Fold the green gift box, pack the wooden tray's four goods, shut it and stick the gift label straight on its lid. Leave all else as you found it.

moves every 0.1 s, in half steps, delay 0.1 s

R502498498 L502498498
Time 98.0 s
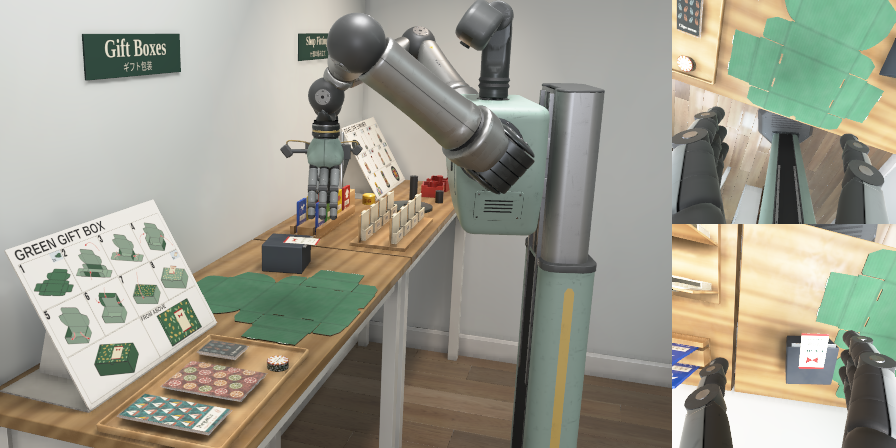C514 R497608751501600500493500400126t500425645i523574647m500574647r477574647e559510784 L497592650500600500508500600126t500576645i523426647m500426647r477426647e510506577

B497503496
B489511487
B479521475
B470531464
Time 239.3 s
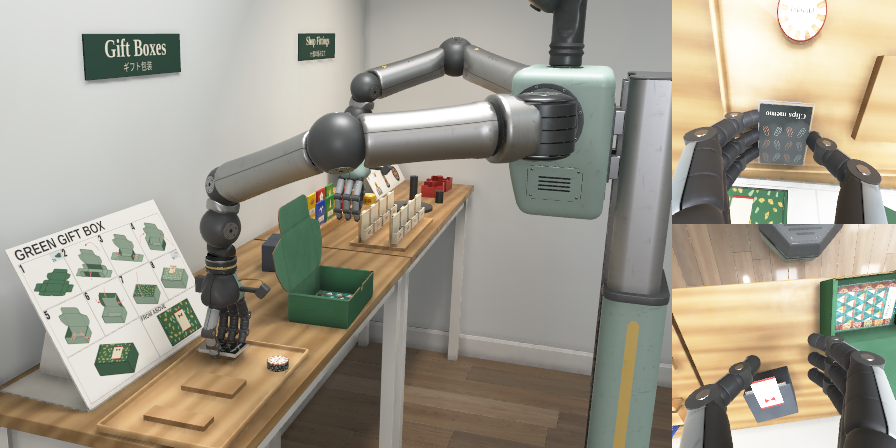C514 R514613713497600492466492406054t500463645i523535647m500535646r477535647e580517748 L448648592500600500467500406050t500534645i523466646m500466647r477466646e503544552

L504458498e500480498
L524448506e501474484
L557440519500498500500e507466466
L589448532e511472463
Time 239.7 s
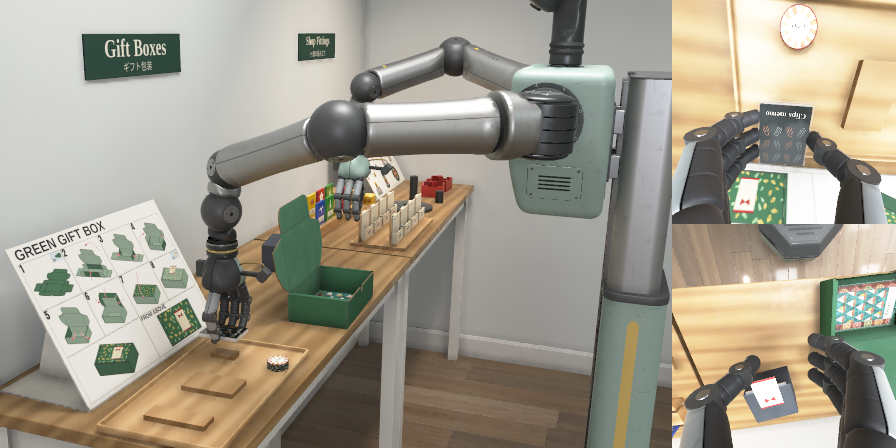C514 R514613713497600492466492406054t500463645i523535647m500535646r477535647e580516748 L450639593500600500467500406050t500534645i523466646m500466647r477466646e503539549

L607470540e509472471
L612490552e503480492
L609498564500498498500e497490516
L596498577
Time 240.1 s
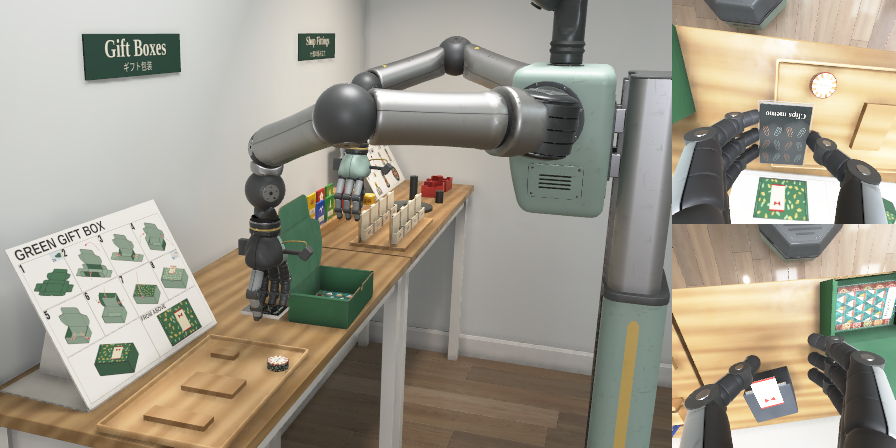C514 R514613712497600492466492406054t500463645i523535647m500535646r477535647e580516748 L471632601499600500468499405050t500534645i523466646m500466647r477466646e505532542

L584496590e484498561
L571496601e484484589
L559496608e487488601
L550496611
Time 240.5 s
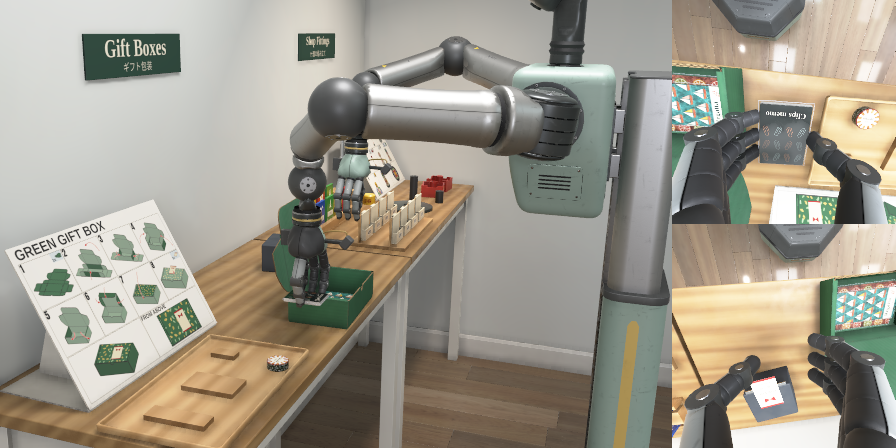C514 R514613713497600492466492406054t500463645i523535647m500535646r477535647e580516748 L489632620499600499468499405050t500534645i523466646m500466647r477466646e503530554

L546494615
L541496602500498500500
L533496581e510490589
L519498552502500500500e511476559
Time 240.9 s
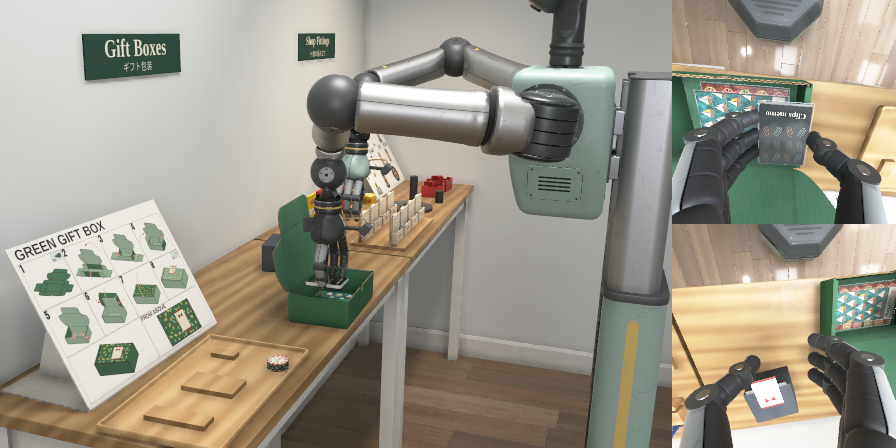C514 R514613713497600492466492406054t500463645i523535647m500535646r477535647e580517748 L499631644500600499469499405050t500534645i523466646m500466647r477466646e502531576

L508496521
hold
hold
hold
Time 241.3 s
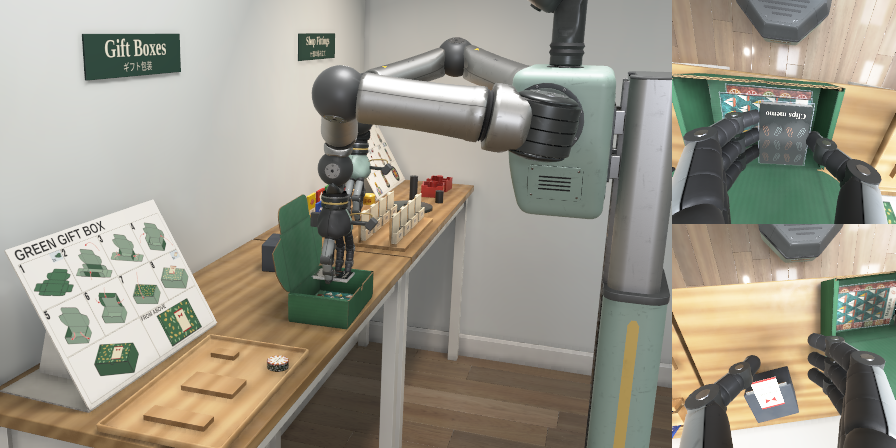C514 R514613713497600492466492406054t500463645i523535647m500535646r477535647e580517748 L502631651500600499469499405050t500534645i523466646m500466647r477466646e504528584

hold
L498522500
L494546499
L494558497
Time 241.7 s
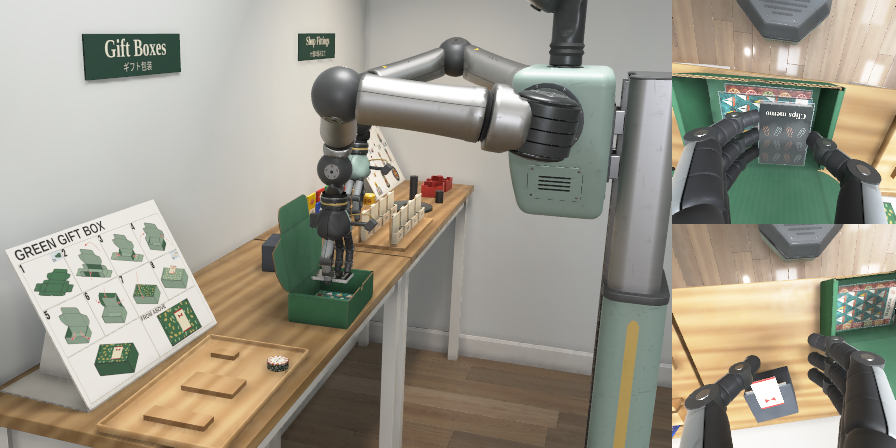C514 R514613713497600492466492406054t500463645i523535647m500535646r477535647e580516748 L502633651500600500469500405050t500534645i523466646m500466647r477466646e503529584

L496554498
L500546498
L502532498
L502522498
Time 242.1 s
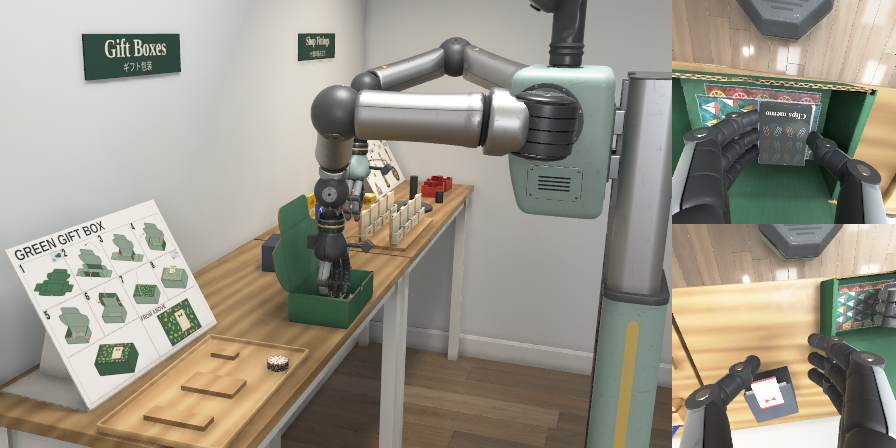C514 R514614713497600492466492406054t500463645i523535647m500535646r477535647e580517748 L501645651500600499469499405050t500534645i523466646m500466647r477466646e503537586

L500516498t500494499i500504500m500504500r500504500
L502510498t500498500i500501500m500501500r500501500
Lt500501500i500499500m500499500r500499500
hold
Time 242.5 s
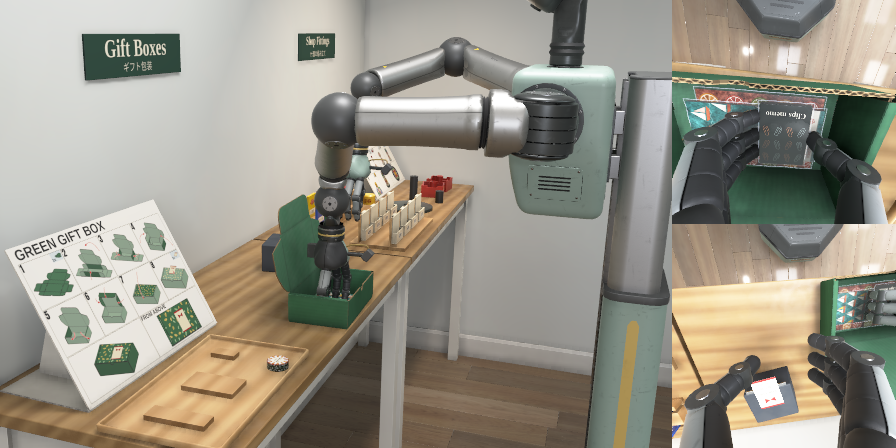C514 R514613713497600492466492406054t500463645i523535647m500535646r477535647e580516748 L501649651500600500469500405051t500534645i523466646m500466647r477466646e503540587

Lt500501500i500499500m500499500r500499500
Li500499500m500499500r500499500
Lt500503500i500497500m500496500r500497500
Lt500504500i500497500r500497500
Lm500498500
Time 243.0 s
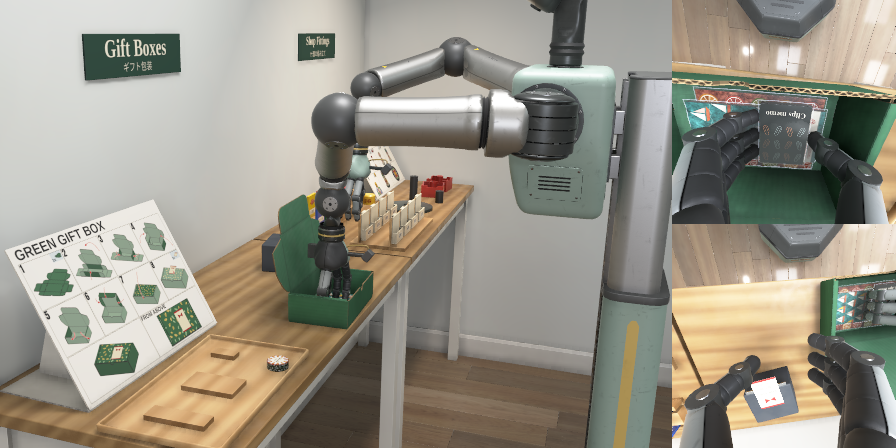C514 R514613713497600492466492406054t500463645i523535647m500535646r477535647e580516748 L501649652500600500469500405054t500536645i523464646m500464647r477464646e503540587

Lt500502500i500499500r500499500
L500496498
L500484498
L502468498
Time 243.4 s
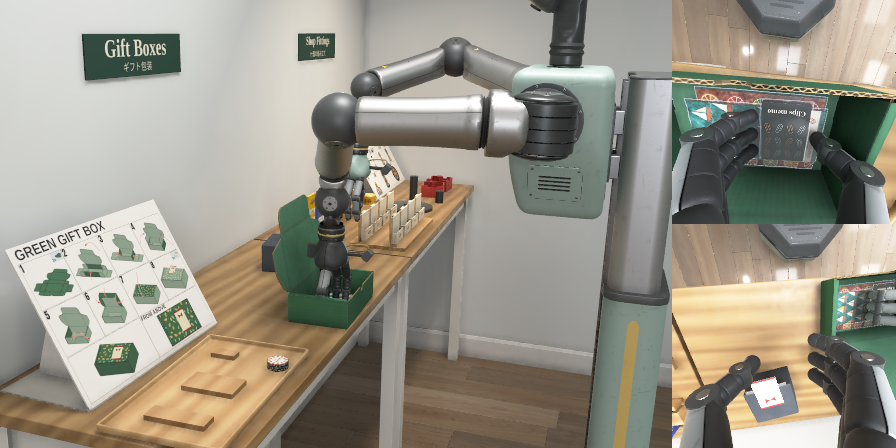C514 R514613713497600492466492406054t500463645i523535647m500535646r477535647e580517748 L501648652500600500469500405059t500539645i523462646m500462647r477463646e503540587

L502448498e499464494
L502430498
L506420497
L509422489t500499500i500501500m500502500r500502500
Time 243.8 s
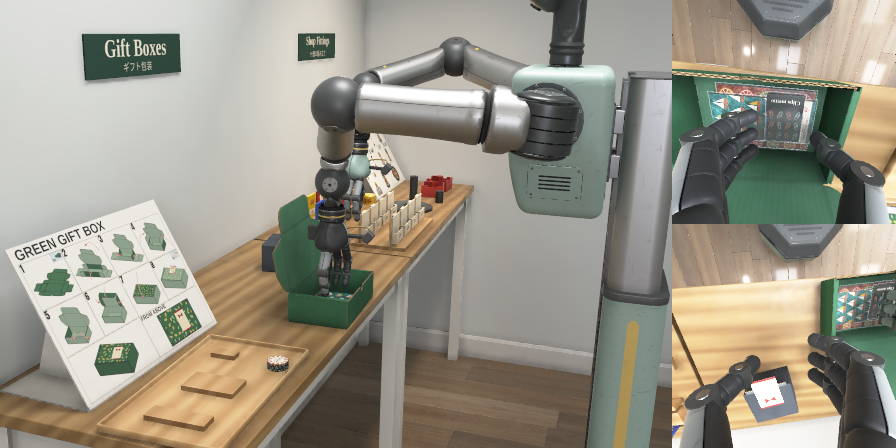C514 R514613713497600492466492406054t500463645i523535647m500535646r477535647e580516748 L501636651500600500469500405059t500539645i523462646m500462647r477463646e503533585

L494450451500496500500t500497500
L474482411500492500500t500499500m500501500r500501500e493484421
L465498392500492498500t500497500i500501500m500501500r500501500e496490409
L463500392500492498500t500500501
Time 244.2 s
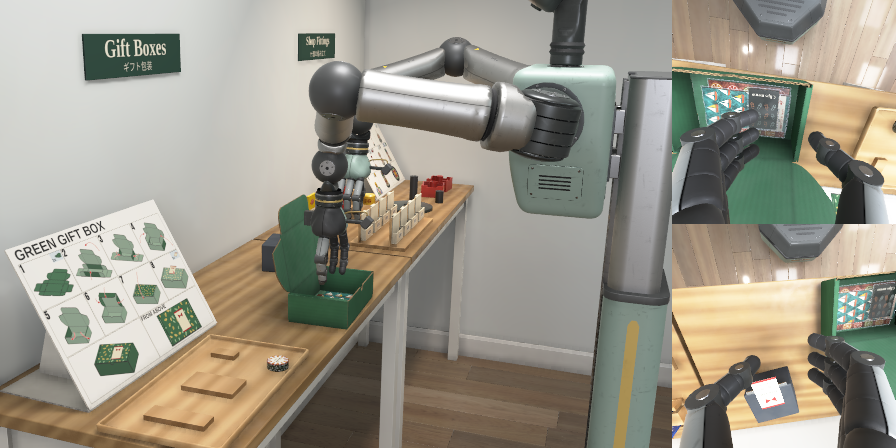C514 R514613713497600492466492406054t500463645i523535647m500535646r477535647e580516748 L498627639499600500472500404057t500538645i523463646m500463647r477464646e502526573

L465500394500492500500t500500501
L465498394500492500500t500501500
L465498394500492500500
L465500394498492500500e519498419
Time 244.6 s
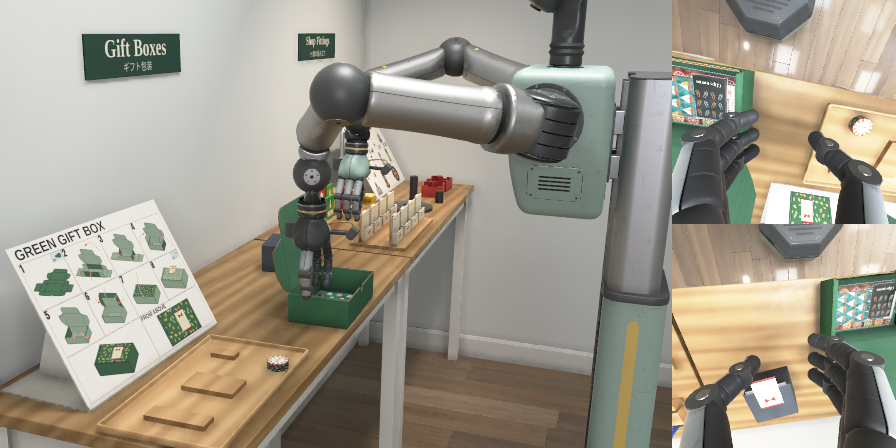C514 R514613713497600492466492406054t500463645i523535647m500535646r477535647e580517748 L489628616500600500478500402056t500538645i523463646m500464647r477464646e504525552

L465502394498492500500e523498426
L463504394500492500500e527502426
L465514396500492500500
L469524403500492500500
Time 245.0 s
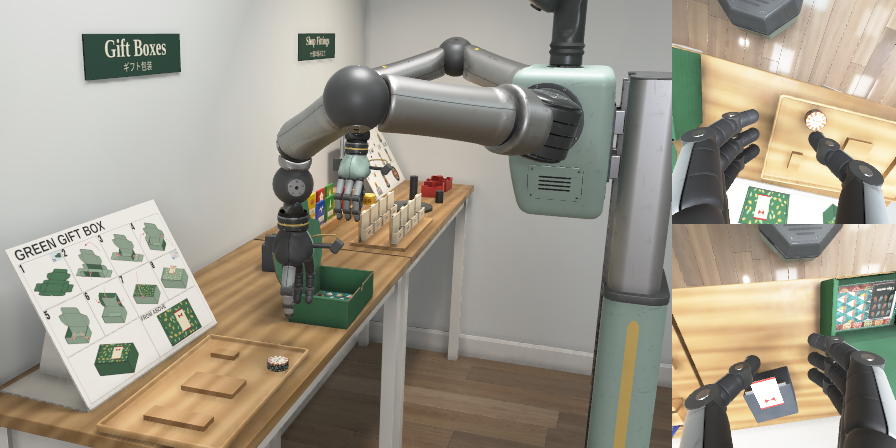C514 R514613713497600492466492406054t500463645i523535647m500535646r477535647e580516748 L480629593500600500484500401056t500538645i523463646m500464647r477464646e509525534

L478536430498492502500
L488540459498494502500
L494526481
hold
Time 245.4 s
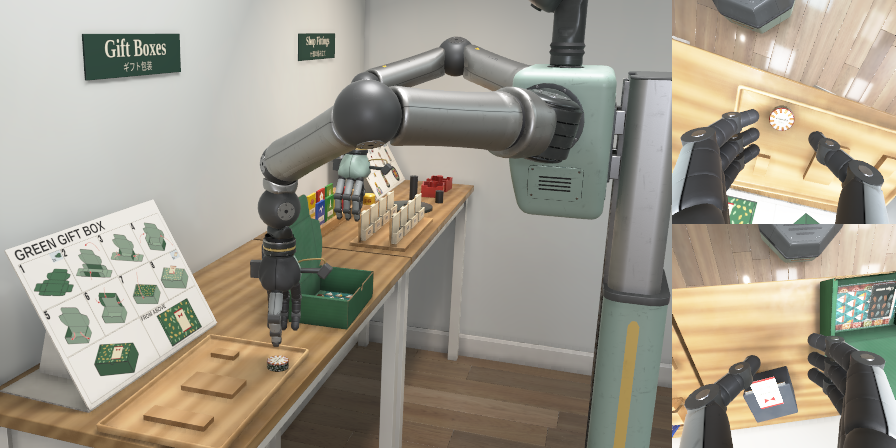C514 R514613712497600492466492406054t500463645i523535647m500535646r477535647e580516748 L476636579500600500489500401056t500538645i523463646m500464647r477464646e513530525

hold
hold
hold
hold
L502498502
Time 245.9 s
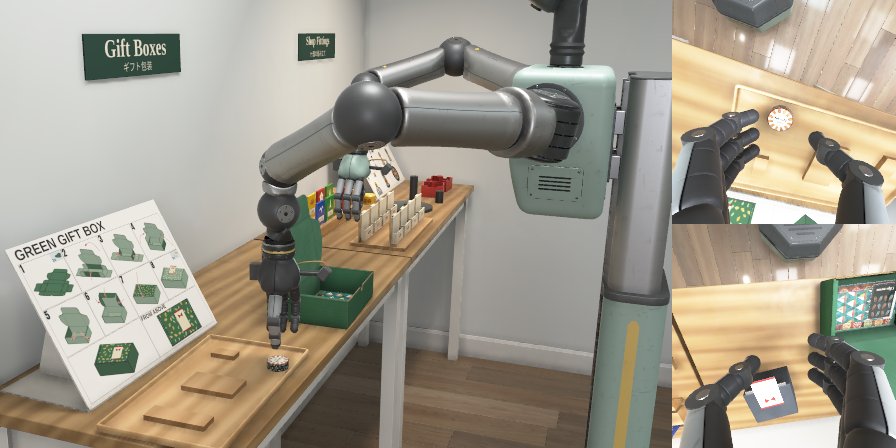C514 R514613712497600492466492406054t500463645i523535647m500535646r477535647e580516748 L475637579500600499489499401056t500538645i523463646m500464647r477464646e513530525

L504498504
hold
hold
hold
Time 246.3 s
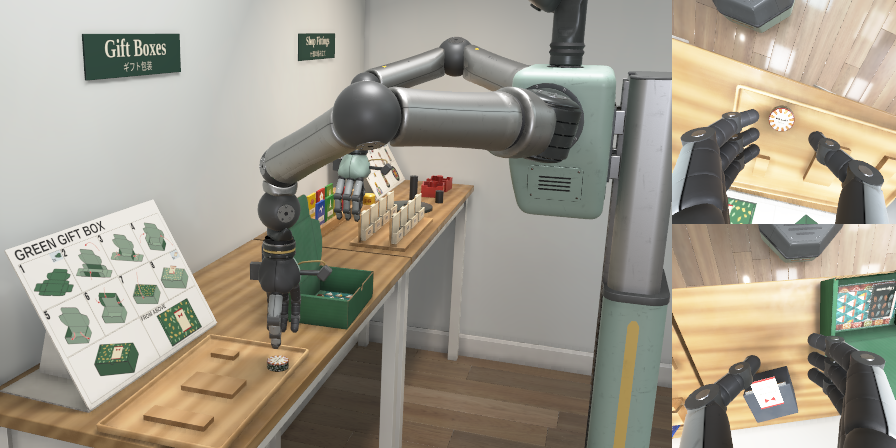C514 R514613713497600492466492406054t500463645i523535647m500535646r477535647e580516748 L476637580500600499489499401056t500538645i523463646m500464647r477464646e513530525

L498520500
L494540501
L494550501e486518523
L496548502
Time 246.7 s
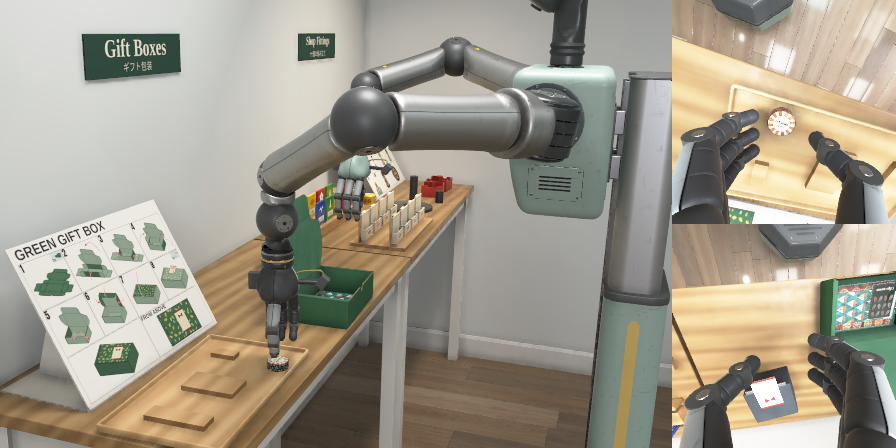C514 R514613713497600492466492406054t500463645i523535647m500535646r477535647e580516748 L475643580500600499489499401056t500538645i523463646m500464647r477464646e512533526

L500538500502498500500
L502528498t500498500i500502500m500502500r500502500
L502514498500500500500t500495500i500505500m500505500r500505500
Lt500491500i500508500m500509500r500508500
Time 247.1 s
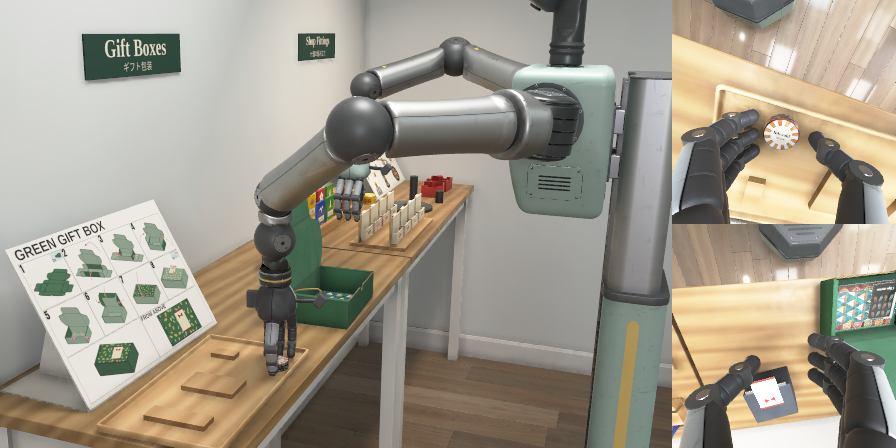C514 R514613713497600492466492406054t500463645i523535647m500535646r477535647e580516748 L474651580500600500490500401055t500537645i523464646m500465647r477465646e510536529

Lt500489500i500510500m500511500r500511500
Lt500488500i500512500m500512500r500512500
Lt500488500i500512500m500512500r500512500
Lt500498499i500499500m500502499r500499500
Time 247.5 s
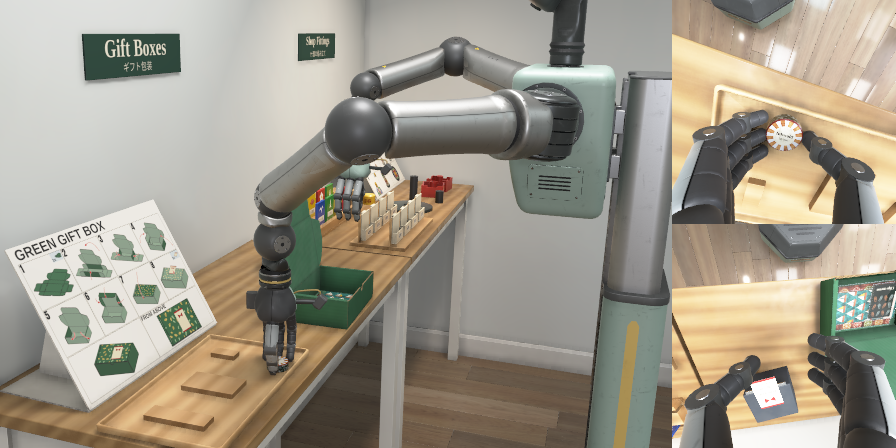C514 R514613713497600492466492406054t500463645i523535647m500535646r477535647e580516748 L474651580500600500490500401038t500529646i523476646m500473647r477477647e510537529

Lt500496498i500497500m500504498r500497500
Lt500493497i500497499m500506497r500498499
Lt500492497i500500499
Lt500491498i500503499m500509498r500503499
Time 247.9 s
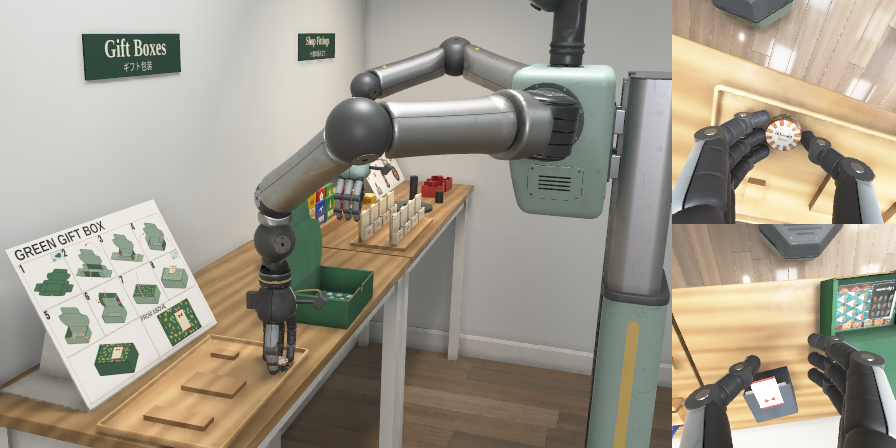C514 R514613713497600492466492406054t500463645i523535647m500535646r477535647e580516748 L474651580500600500490500401038t500527645i523475646m500472647r477477646e510537529

Lm500510498
hold
Lt500493498
Lm500511498
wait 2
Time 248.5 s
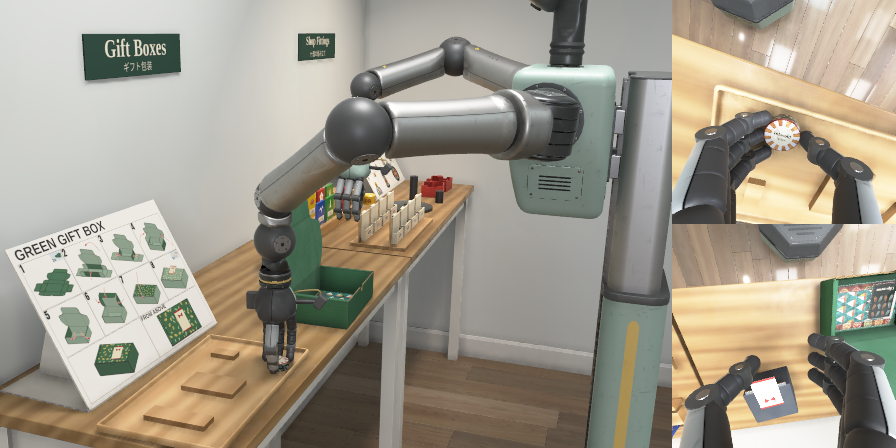C514 R514613713497600492466492406054t500463645i523535647m500535646r477535647e580516748 L474651580500600500490500401037t500526645i523477646m500471647r477479646e510537529

L502492500
L502486500
L502478500
L502470500
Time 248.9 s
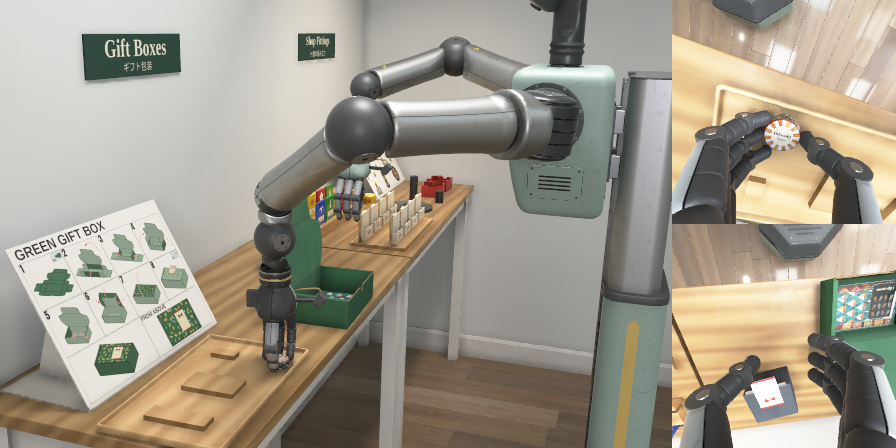C514 R514613713497600492466492406054t500463645i523535647m500535646r477535647e580516748 L474650580500600500490500401037t500526645i523477646m500471647r477479646e510536529

L502460500
L505454507
L515444535500504500500
L526440567500506500500e487468533
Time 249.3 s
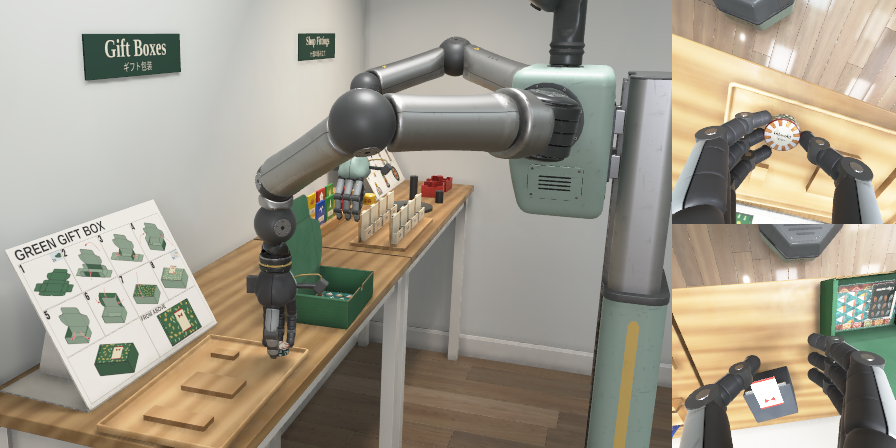C514 R514613712497600492466492406054t500463645i523535647m500535646r477535647e580516748 L474642580500600500490500401037t500526645i523477646m500471647r477479646e511533527

L534452593500506500500e477474556
L541474604500506500500e471490574
L544488610500508500500e470496584
L544494608500508500500e474498590
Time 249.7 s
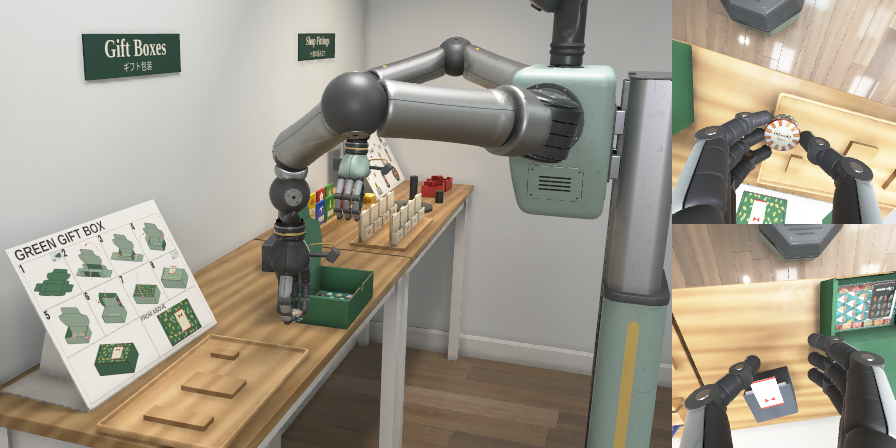C514 R514613713497600492466492406054t500463645i523535647m500535646r477535647e580516748 L481632599500600500485500401037t500526645i523477646m500471647r477479646e507528537

L542496608500508498500
L542496608500508500500
L541498606500506500500
L542498608502506500500e493508600
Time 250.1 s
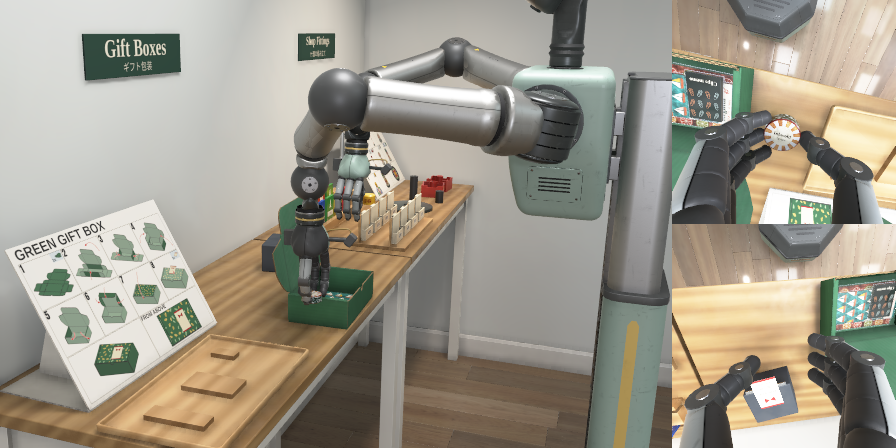C514 R514613713497600492466492406054t500463645i523535647m500535646r477535647e580517748 L490632622500600500479500402037t500526645i523477646m500471647r477479646e503528557

L542496610502508500500e500504606
L543498606500508500500e507506605
L543498606502508500500e515510606
L539496604502508502500e521508602
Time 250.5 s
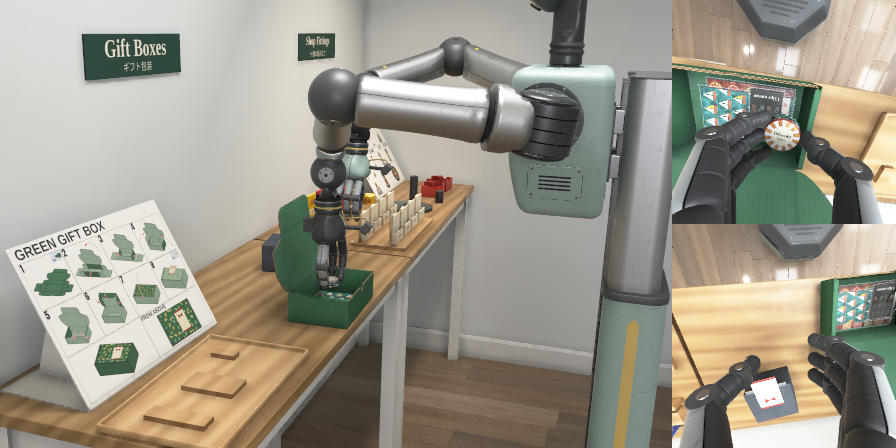C514 R514613713497600492466492406054t500463645i523535647m500535646r477535647e580516748 L500632646501600499474500403037t500526645i523477646m500471647r477479646e503529579

L532496585e522510586
L527496563502504500500e520508564
L513498531
hold
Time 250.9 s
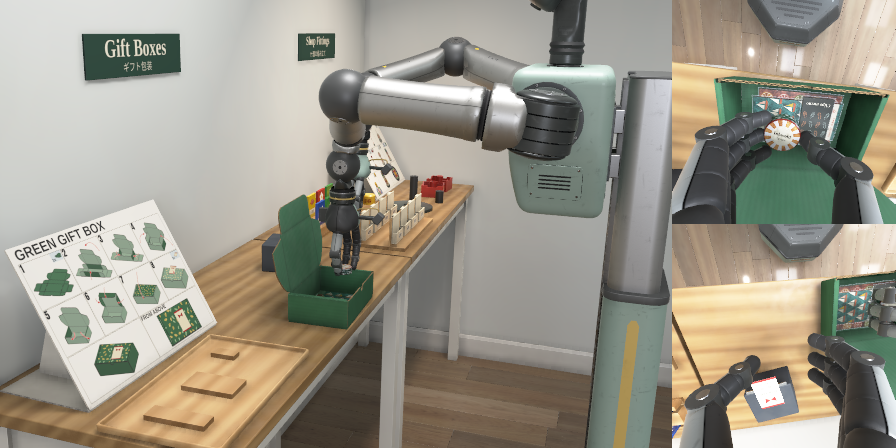C514 R514614713497600492466492406054t500463645i523535647m500535646r477535647e580516748 L508631666500600500470500405037t500526645i523477646m500471647r477479646e507530597

L500498496
hold
hold
hold
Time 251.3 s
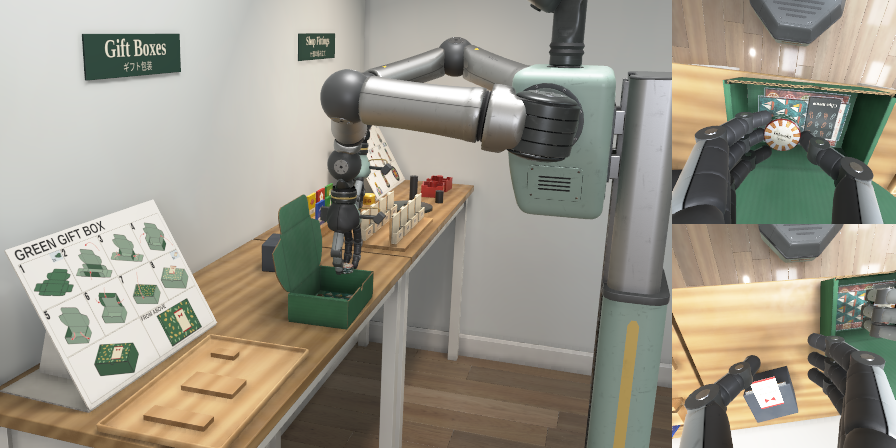C514 R514613713497600492466492406054t500463645i523535647m500535646r477535647e580516748 L508631667500600501469501405037t500526645i523477646m500471647r477479646e507530598

L502498496
Lt500494499i500502500m500512497
hold
L500500496
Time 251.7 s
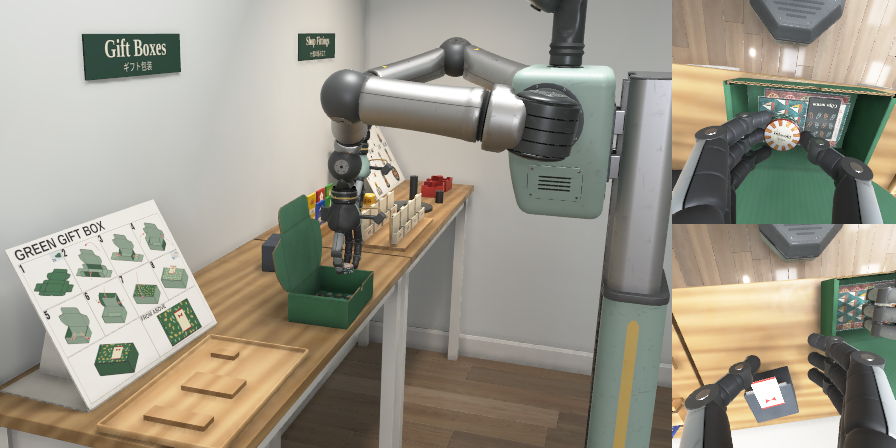C514 R514613713497600492466492406054t500463645i523535647m500535646r477535647e580516748 L508631667500600501469501405037t500526645i523477646m500471647r477479646e507530598

hold
hold
L496520498
L492544499
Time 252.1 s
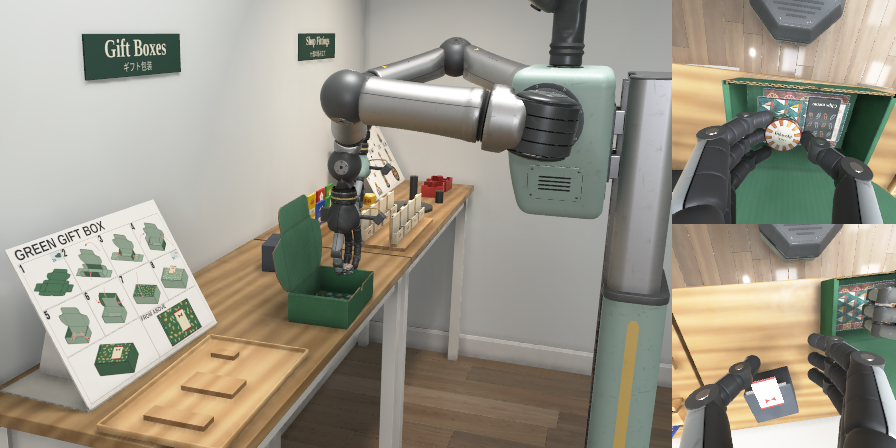C514 R514613713497600492466492406054t500463645i523535647m500535646r477535647e580516748 L508631667500600501469501405037t500527645i523478646m500472647r477479646e507530598

L494554499
L498552498500500500500
L498544496
L500532498
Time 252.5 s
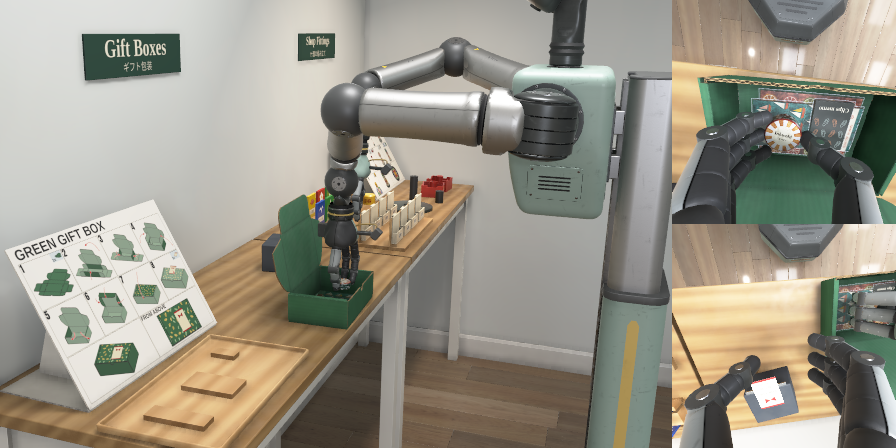C514 R514614713497600492466492406054t500463645i523535647m500535646r477535647e580516748 L507642667501600500469500405037t500527645i523478646m500472647r477479646e508537600

L502522498
L500516498t500494499i500501500m500508498
L500508498t500498500i500501500m500503500
Lt500501500i500499500m500499500
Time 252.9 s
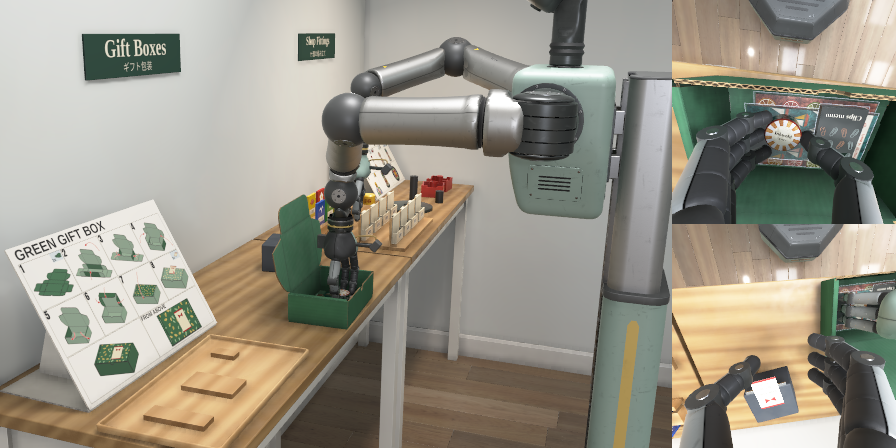C514 R514613713497600492466492406054t500463645i523535647m500535646r477535647e580516748 L506648667501600500469500405037t500527645i523478646m500472647r477479646e508541601

Lr500499500
Lt500501500i500498500m500499500r500498500
Lt500501500i500498500m500499500
Lt500503500i500496500m500497500r500496500
Lt500506499i500493500m500495499r500492500
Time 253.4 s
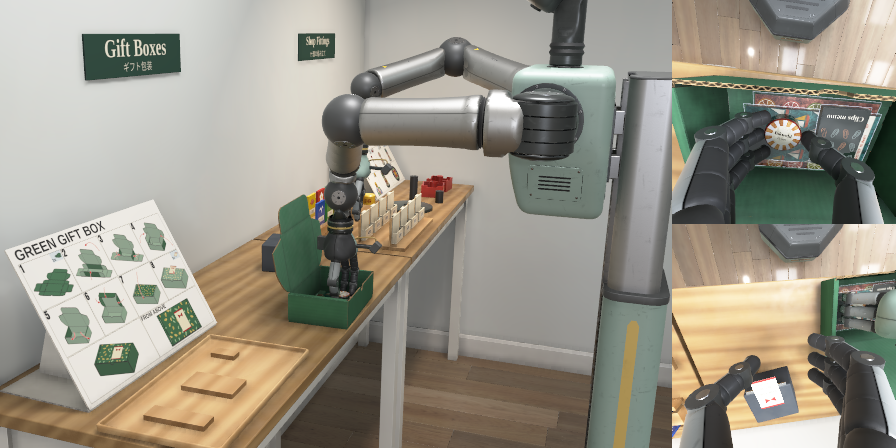C514 R514613713497600492466492406054t500463645i523535647m500535646r477535647e580516748 L506649667501600500469500405041t500529645i523476646m500470647r477477646e508542601

Lt500505500r500492501
Li500495501m500499500
Lt500501500m500501500
Lm500502500r500498500
L502496496i500499500
